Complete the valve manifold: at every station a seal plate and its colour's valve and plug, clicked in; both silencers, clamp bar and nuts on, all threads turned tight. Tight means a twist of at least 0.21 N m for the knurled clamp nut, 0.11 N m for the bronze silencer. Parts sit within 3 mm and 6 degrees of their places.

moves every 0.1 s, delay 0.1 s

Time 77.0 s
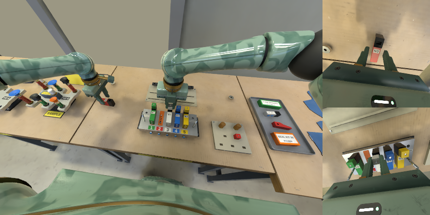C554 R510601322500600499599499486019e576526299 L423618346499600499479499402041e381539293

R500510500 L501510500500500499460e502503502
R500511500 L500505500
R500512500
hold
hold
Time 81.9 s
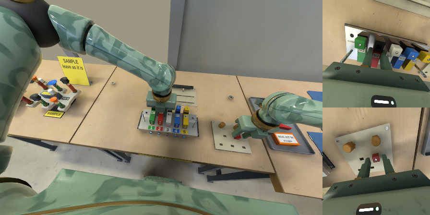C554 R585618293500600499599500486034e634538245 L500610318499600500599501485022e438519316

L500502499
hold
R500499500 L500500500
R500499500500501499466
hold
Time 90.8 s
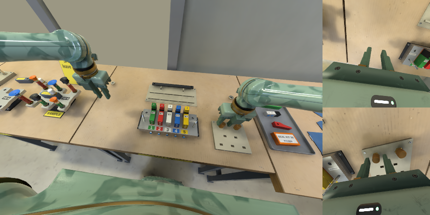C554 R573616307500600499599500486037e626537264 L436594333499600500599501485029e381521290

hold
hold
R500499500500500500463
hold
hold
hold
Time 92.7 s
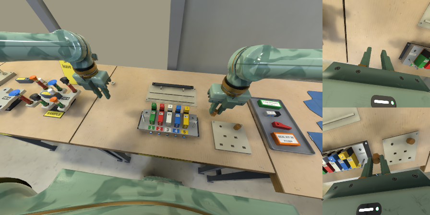C554 R546590312501600499599499486021e612521279 L436594333499600500599501485029e381521290

R447481509
R447484509
R446486509
R446489509
R445492509
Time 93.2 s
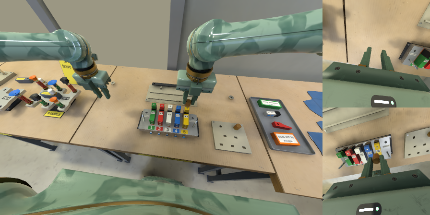C554 R521583317501600499599499486021e587514292 L436594333499600500599501485029e381521290

R445495510501500501500
R445498510
R445503510
R447509510
R454522509
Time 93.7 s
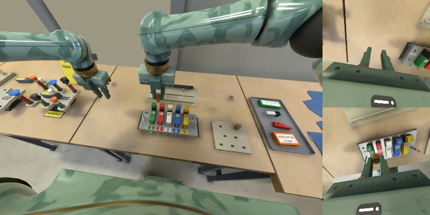C554 R491584322501600499599499485021e558515299 L436594333499600500599501485029e381521290

R464533507
R480540505
R493542502
R501534501
R502523501
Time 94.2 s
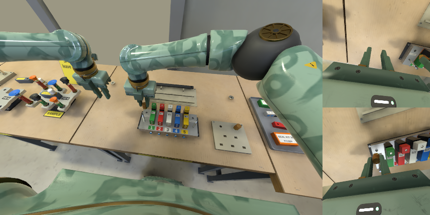C554 R481604324500600499599500486021e547529300 L436594333499600500599501485029e381521290

R501512500
R501506500
hold
hold
hold
R500502499
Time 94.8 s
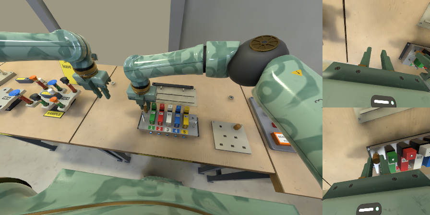C554 R481607324500600500599500486021e547531300 L436594333499600500599500485029e381521290

R501505499
R501506499
R500506500
R500505500
R500504500
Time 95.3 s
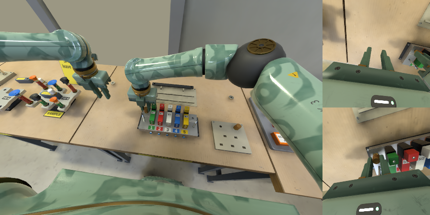C554 R481610324500600499599500486021e547533300 L436594333499600500599500485029e381521290

hold
hold
hold
R500500499500500500510
R500500499500500500508
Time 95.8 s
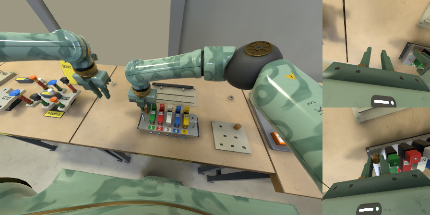C554 R481610324500600499599500486025e547534300 L436594333499600500599500485029e381521290

hold
hold
R500494500
R500484500
R502471499500499500500
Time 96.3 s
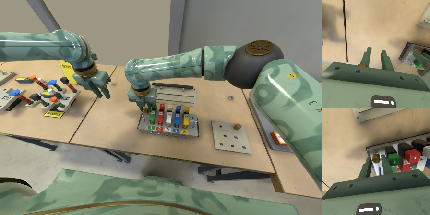C554 R481607324500600499599500486029e547532300 L436594333499600499599500485029e381521290

R504460499500497500500
R515462497500490500500
R533474493500479500500
R547487491500471500508
R552494491500468499500
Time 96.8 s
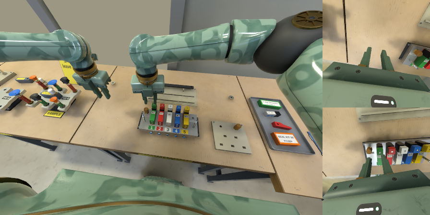C554 R494592322500600500599500513037e562523300 L436594333500600499599500485029e381521290

R552498491500467499500
R552499490499466499500
R553501490499466499500e552515488
R553502490499467499500
R553503490499467499500
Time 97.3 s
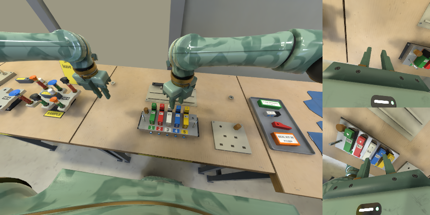C554 R521591317500600500574500568037e590529294 L436594333500600500599500485029e381521290

R553504490500467499500
R553504490500466500500
R553505490499466499500
R553506490499467499500
R552507491500467499500
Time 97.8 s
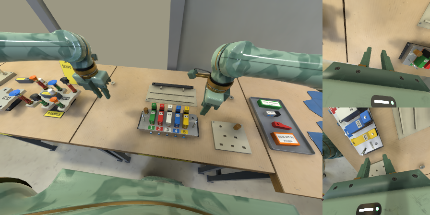C554 R551594312499600500516501599037e614536279 L436594333500600499599500485029e381521290

R552508491500467499500
R552509490500467499500
R552510490500468499500
R551512490500468499500
R547515491500470499500
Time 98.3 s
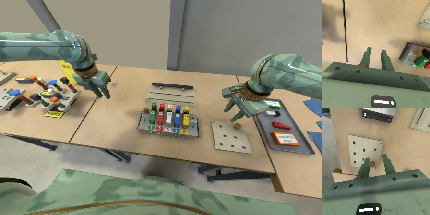C554 R576598307500600500463500593037e629543257 L435594333500600500599500485029e381521290

R542518493500473499500
R531519495500480500500
R516518497500489500500
R505514499
R500508499500499499500
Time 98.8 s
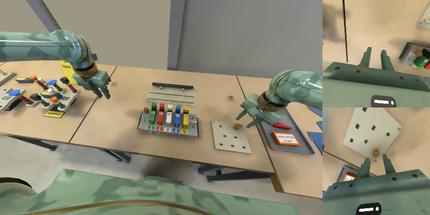C554 R589608305499600500437500577037e633547247 L435594333499600500599500485029e381521290

hold
R500500500
R500500500
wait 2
R500505499
R500511499
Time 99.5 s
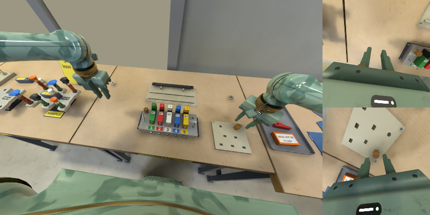C554 R589609305500600500437500577037e633547247 L436594333499600500599500485029e381521290

R500515500
R500515500
R500512500
R500507500
R500503499
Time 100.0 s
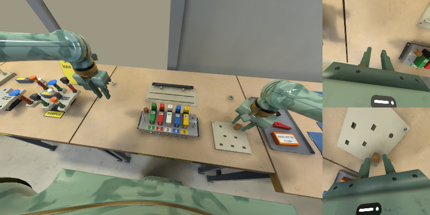C554 R589616305500600499437500577037e632550247 L436594333499600500599501485029e381521290

R500501499
hold
R500499500500500501463
hold
R500499499500500500500
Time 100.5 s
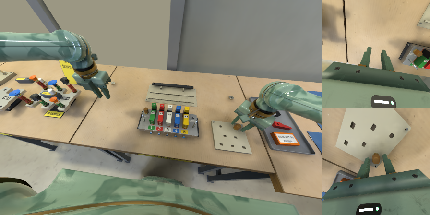C554 R589617305499600499437500577021e632550247 L436594333499600500599500485029e381521290

hold
hold
R500500500
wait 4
R499489500500499500500 L510500498500491500500
R497479500500495500500 L521501496500482500500
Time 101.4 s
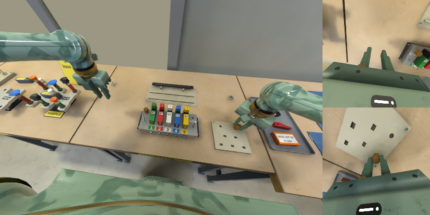C554 R589616305500600499436500577021e632549247 L436594333499600500599500487029e382520291

R486477503500479500500 L528502495500477500500
R475480505500463500500 L530502495500475500500
R469484507500455500500 L530503495500474500500
R468487507500453500500 L530503495500474500500
R468489506500453500500 L531502495500474499500
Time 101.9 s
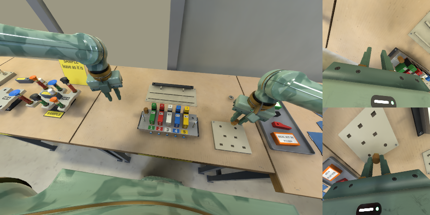C554 R579606307500600499405500532021e629549256 L451596330499600499595501531029e393515300

R469490506500454500500 L530502495500474499500
R468490506500453501500 L530503495500474500500
R468490506500453501500 L530504495500474500500
R468492506500454500500 L531504495501475499500
R468492507501454500500 L530505495501475499500
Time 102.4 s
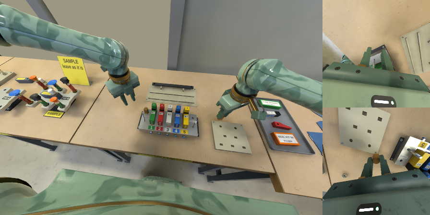C554 R562601311500600499415499448021e620552270 L467598328499600499570502571029e408510307

R468493506501453501500 L529506495500475500500
R469494506500453500500 L528508495500476500500
R469495506500454500500 L520511496500483499500
R469496506500455500500 L510512498500491499500
R474505505500461500500e476519512 L503509499
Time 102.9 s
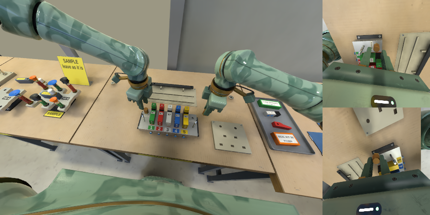C554 R545598315500600499485499401021e606556282 L481602326499600499538501592029e422509312

R481514504501471500500 L501505499501499500500
R490519501501484501500
R497517500 L500500499500500500500
R499511500500499500500
R499505500
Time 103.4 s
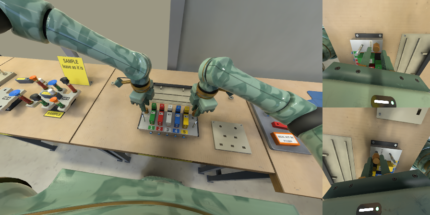C554 R538605316499600500520500402021e601566282 L481605325499600499536501593029e423510312

R500502499
L500499500
hold
hold
R500502499 L499504499
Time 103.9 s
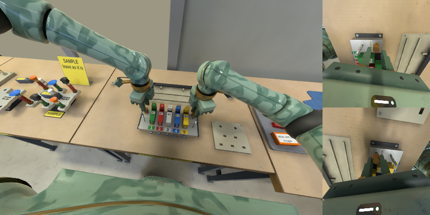C554 R538606316499600500521500402021e601566282 L481604326500600499536501593029e423510312

R501505499 L499508499
R501506499 L500511500
R500506500 L500512500
R500505500 L500509499
R500504499 L500505500
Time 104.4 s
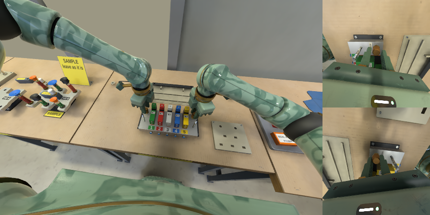C554 R538609316499600499521499402021e600569281 L481610325499600499536501593029e424513313

L500502500
hold
hold
L500499499500500500472
hold
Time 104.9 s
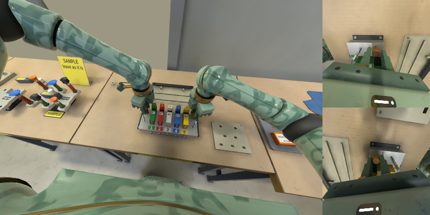C554 R538610316500600500521500402021e600569280 L481610325499600499536501593021e424514313

hold
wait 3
R500499499500523500500 L500500500500524499500
R500499500500546500500 L500500500500547499500
R500499500500556500500 L500500500500556500500
R500499500500558500500 L501500500500557500500
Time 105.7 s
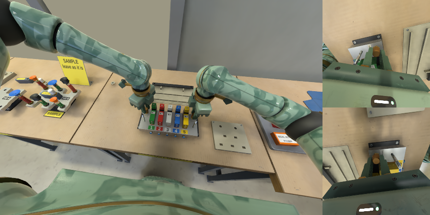C554 R538610316500600500478499402021e602565282 L481610326500600499573501569021e421518314

R501499499500557500500e503488503 L501499500500557499500
R501499499500557500500 L501499500500557499500
R500499499500557500500 L501499500500557500500
R500499499500557500500 L501500500500557500500
R501499499500557500500 L501499500500557499500
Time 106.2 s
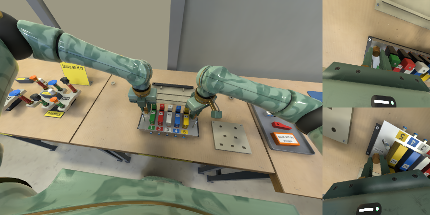C554 R538610316500600500404500471021e604558283 L481611326499600499596501471021e417526314

R501499499500557500500 L501499499500558499500
R501499499500557500500 L501499499500557500500
R500499499500557500500 L501500499500557500500
R500499499500557500500e501491502 L501500499500558500500
R500499499500557500500 L501499499500557500500
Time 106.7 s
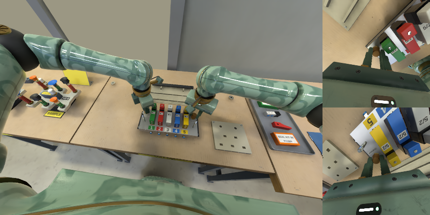C554 R539610316500600500428501569021e604552285 L481611325499600500521500402021e414533314

R500499499500557500500 L501500499500557500500e496509499
R500499499500557500500 L500500499500557500500
R500499499500557500500 L500500499500557500500
R500499499500557500500 L500500499500558500500
R500499499500557500500 L500500499500557500500
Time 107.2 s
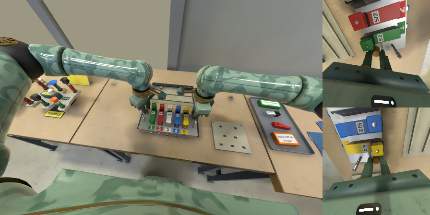C554 R539610316500600499525501597021e604546286 L481611325499600500425499433021e413539314

R500499499500557500500 L500500499500557500500
R500499499500557500500 L500500499499557500500
R500499499500557500500 L500500499499558500500
R500499499500557500500 L500500499500557500500
R500499499500557500500 L500500500500557500500
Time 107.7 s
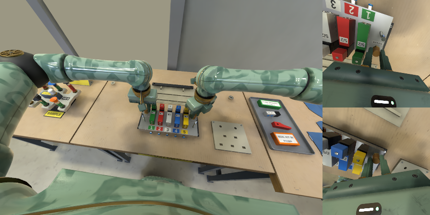C554 R539611316500600499596500527021e604539287 L481611325499600499405500532021e411545313

R500499499500558500500 L500500500500558500500
R500499499500557500500e497491502 L500500500500558500500
R500499500500557500500 L500500500500557500500
R500499500500555500500 L500500500500555500500
R500499500500542500500 L500500500500542500500
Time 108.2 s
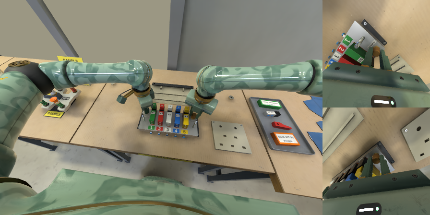C554 R539610316500600499571499429021e602533288 L481611325499600500482500598021e411551312

R500499500500528500500 L500500500500528500500
R500499500500522499500 L500500500500522500500
R500499500500521499500 L500500500500521500500
R499499499500520500500e491476503 L501499499500521500500e502516496
R500499499500516500500e484463503 L501499499500516500500e503529492
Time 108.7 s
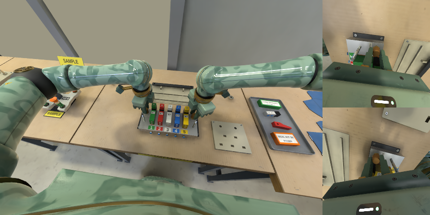C554 R539610316500600499527499404021e600527289 L481611326499600500532501595021e411556311

hold
L501499500500502499500
R500499500500500500500
hold
hold
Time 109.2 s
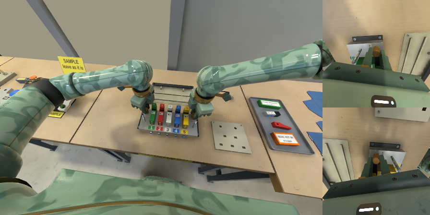C554 R539611316500600499516499401021e597521290 L481611326499600500543501590021e412561309

R500499500500500500510 L500499499500499499510
R500499500500500500508 L500499499500499499509
L500500500
L500500500500500500500
R500496499500492500500 L500496499500487500500
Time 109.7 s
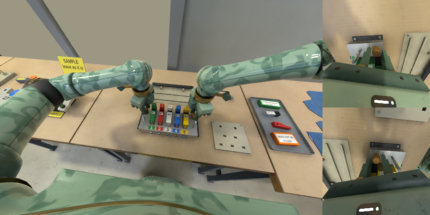C554 R539611316500600499516499401029e597521290 L481611326499600500542501591030e411561309

R501489498500478500500 L500489499500463500500
R502483498500468500500 L498483499500445500500
R504481499500465500500 L497481500500440500500
R503486499500459500500 L497486500500440500500
R501494499500450500500 L498493500500440500500
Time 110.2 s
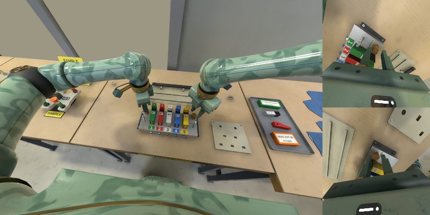C554 R540603316500600499567499426029e601521287 L480604326500600500454500589030e410550311

R500499500500443500500 L499498499500441500500
R500500500500440500500 L500499500500441500500
R500500499500440500500 L500499500500441500500
R500500499500440500500 L500499499500440500500
R500499500500440500500 L500499499500440500500
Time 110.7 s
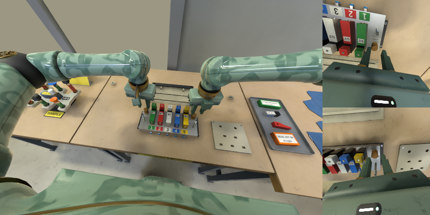C554 R540603316500600499597500525029e604529287 L480604326499600500400499499030e410542312

R500499500501441500500 L501500500500441500500
R500500499501440500500 L501500500500440500500
R500500499500440500500 L500499499500441500500
R500500500500440499500 L500499499500441500500
R500500500500440499500 L500499500500440500500
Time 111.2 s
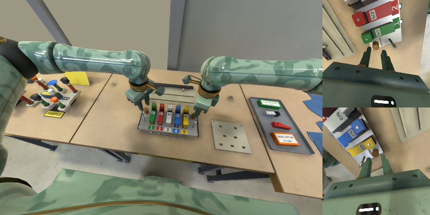C554 R540603316500600499521501598029e605537286 L480604326499600500455499411030e411534313

R500500499500440500500 L500499500500441500500
R500499499500440500500 L500499499500441500500
R500499499500440500500 L500499499500440500500
R499500500500440500500 L500499499500440500500
R500500500500440500500 L500500500500440500500
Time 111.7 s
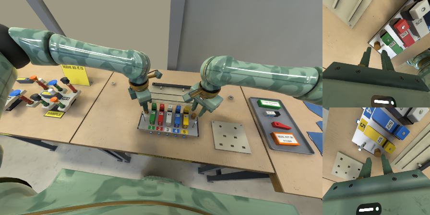C554 R540603316500600499422501562029e606544285 L480603326499600500559500420030e413527313

R500500499500440500500 L500500500500441500500
R500500499500440500500 L500499499500441500500
R499500499500440500500e499519497 L500499499500441500500
R499500500500440500500 L500500499500440500500
R499502500500440500500 L501502499500441500500e506488499
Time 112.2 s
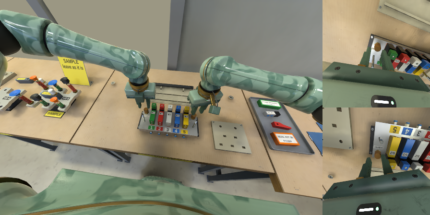C554 R540603316500600499409500458029e605553284 L480604326499600499599501516030e416518313

R498506500500439500500 L502506499500445500500
R497512500500440501500 L503511499500453500500
R498516500500440500500 L502515500501458500500
R499515500500440500500e494529495 L501515500501460500500
R500510499500453500500 L500510500500469500500
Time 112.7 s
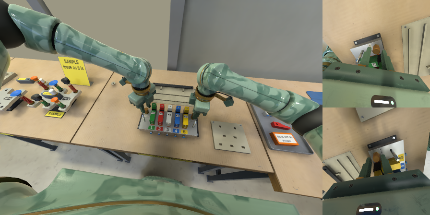C554 R539609316500600499498499400029e602565282 L481610326499600500551501586030e421516314

R500505499500477500500 L500504500500485500500
hold
hold
R500499500500500500500
hold
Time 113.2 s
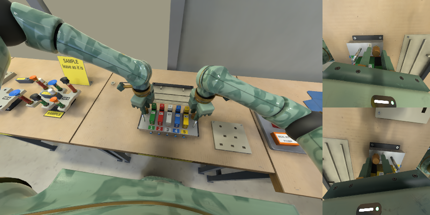C554 R539610316500600499519499402029e601567281 L481611326499600500539501592030e422516314

hold
R500500499501500500471 L500499499500500500470
hold
hold
hold
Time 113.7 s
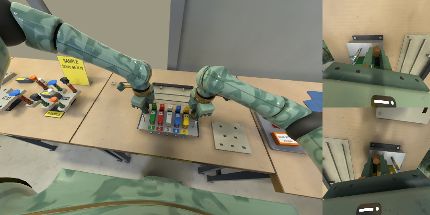C554 R539610316500600500519500402021e601568281 L481611325499600499539501592021e422516314

R499500499500513500500 L500500500500512500500
R499500499500535500500 L500500499500535499500
R499500499500551501500 L501500499500551499500
R499500499500557501500 L501500499500557500500
R499500499500557500500 L501500499500557499500
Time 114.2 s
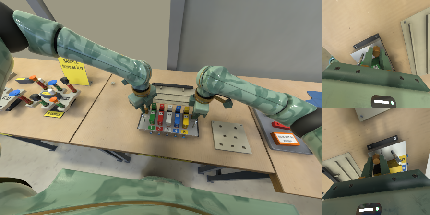C554 R539610316500600500456500410021e603563282 L481611326499600500586501551021e419521314

R499500500500557500500 L501500499500557499500
R499500500500558500500 L500500499500558500500
R499500500501558500500e502491502 L500500499500557500500
R500500500501557500500 L500500499499557500500
R500500501500557500500 L500500499500558500500
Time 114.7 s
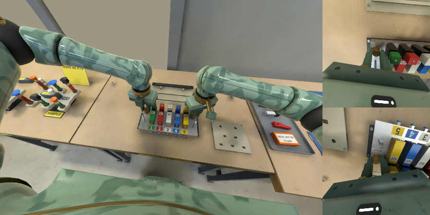C554 R538610316500600500400500494021e604557284 L481611326500600500587500450021e416528314

R500500501500557500500 L500500499500557500500
R501500501500557500500 L500500499500557500500
R501500501501557500500 L500500499500557500500
R501500500501557500500 L500500499500557500500
R501500500500557500500 L500500499500557500500
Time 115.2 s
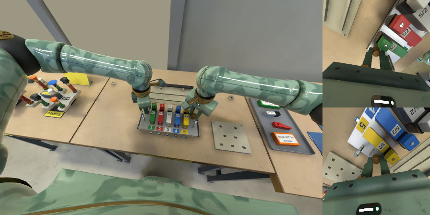C554 R538610316500600499445500583021e604550285 L481611325500600500499500400021e413535314

R502500500500557500500 L500500499500557500500
R502500500500557500500 L500500499500557500500
R502500499500557500500 L500500499500557500500
R502500499500557499500 L500500500500557500500
R502500499500557499500 L500500500500557500500
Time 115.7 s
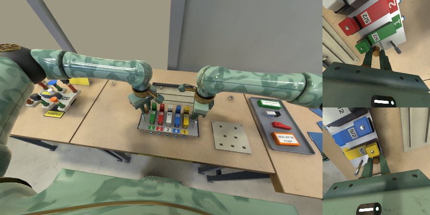C554 R538610316499600500545500589021e604543286 L481611325500600499413500451021e412541313

R502500499500557500500e498490502 L500500500500557500500
R501500498499557500500 L500500500501557500500
R501500498499557500500 L500500500501557500500
R501500498499556500500 L500500500500557500500
R501500498499556500500 L500500500500557500500
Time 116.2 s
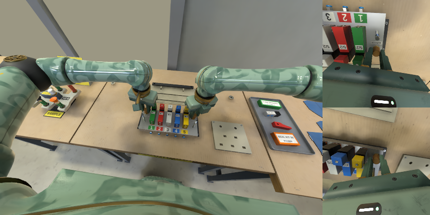C554 R539611316500600500600500495021e603537288 L481611325499600499420500560021e411547312

R501500498499557500500 L500500500501557500500
R501500498499558500500 L501500500500557500500
R500500498500557500500 L501500499500557500500
R500500498500549500500e498493501 L501500499500550499500
R500500498500536501500 L501500499500537499500
